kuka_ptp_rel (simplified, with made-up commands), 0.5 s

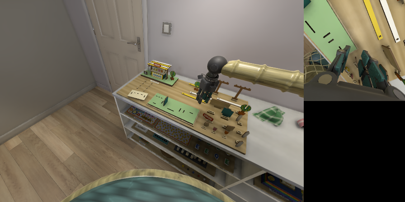R joints 103 52 78 110 97 85 39, 706 -224 133, 1 0 -100, 31 -95 0, 34. Torso joints 579. Base. Head 9 44. Camera 131 12 631, 71 11 -69, 15 -99 0

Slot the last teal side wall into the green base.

PTP_REL {A1 -0.43, A2 11.44, A3 0.57, A4 -0.29, A5 -1.93, A6 2.43, A7 -34.79}
